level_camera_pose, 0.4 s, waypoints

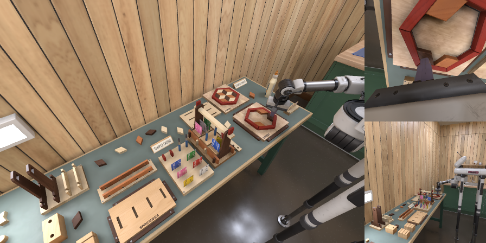R 518 751 765, 8 98 16, -90 0 43, 0. Base. Camera 809, -3 72 69, 100 4 0
R629688441508598516410500543000 B500500500

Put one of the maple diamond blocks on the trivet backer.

R592679436500600508400500498053
